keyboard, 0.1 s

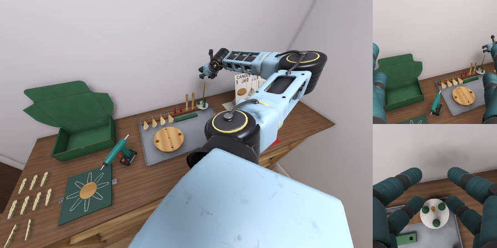R 121 385 739, -14 68 72, 98 1 19, 25, tips 19 -21 131, 19 21 131, -19 21 131, -19 -21 131. L -326 -31 -61, -2 7 100, 100 1 1, 112, tips 19 66 131, 19 -66 131, -19 -66 131, -19 66 131. Base. Head -63 49. Camera 654, 0 76 65, 100 0 0

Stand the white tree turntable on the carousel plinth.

R> f4 s2
